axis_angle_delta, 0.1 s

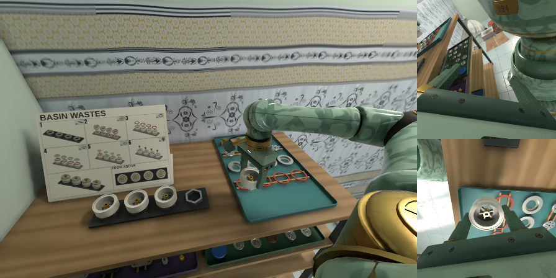R 363 -425 109, -1 0 -100, 96 -26 -1, 67. L 272 37 -18, -35 -82 -45, -53 57 -63, 110. Base. Head -43 33. Camera 171 -61 502, 61 -57 -54, -68 -73 0

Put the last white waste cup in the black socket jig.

right position: 3.3 3.9 0.1; rotation: 0.09 -0.08 0.99 4.0; gripper: 5.7
left position: 0.0 0.0 0.0; rotation: -0.93 0.36 0.09 0.1
base: 0.0 0.0 0.0
